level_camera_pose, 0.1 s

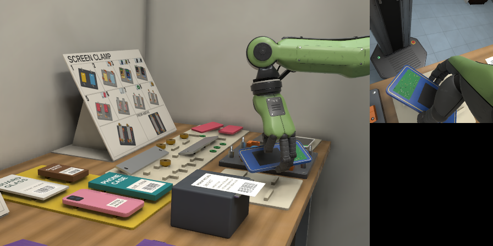R 208 266 987, -1 91 42, 29 41 -86, 68, tips 15 4 124, 24 87 125, 6 87 126, -10 44 55. Base. Camera 345, 1 20 98, 100 -4 0
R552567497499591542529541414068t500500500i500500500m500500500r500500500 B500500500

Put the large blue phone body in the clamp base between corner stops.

R551565497502589545513544411053t500512500i500495500m500494499
